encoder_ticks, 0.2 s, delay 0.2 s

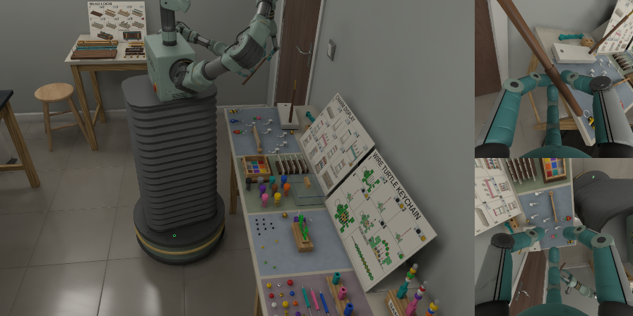R joints 149 52 -104 103 -109 150 48, 338 -297 1281, 0 0 -100, -57 82 0, 31, tips 0 -24 146, 21 12 146, -20 12 147. L joints 68 71 -87 112 -68 14 -80, 535 223 955, 58 -71 -40, -23 -61 76, 13, tips 0 20 147, 9 -8 144, -9 -8 144. Torso joints 357. Base. Camera -323 -1604 1867, 31 73 -61, 93 -37 3
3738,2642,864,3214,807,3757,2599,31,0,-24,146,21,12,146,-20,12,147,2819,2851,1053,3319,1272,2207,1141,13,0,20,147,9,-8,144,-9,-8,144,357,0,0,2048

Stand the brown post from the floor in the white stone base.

3738,2643,864,3215,808,3757,2599,31,0,-24,146,21,12,146,-20,12,147,2822,2780,1071,3318,1196,2114,1069,0,0,13,144,7,-4,142,-8,-4,143,357,0,0,2048
